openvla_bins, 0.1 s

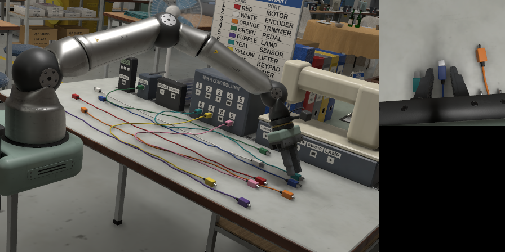R 299 126 1375, 25 97 -2, -65 16 -74, 28. Base. Camera 1364, 14 -94 -32

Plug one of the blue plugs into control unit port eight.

127 132 130 127 129 128 65 128 128 128
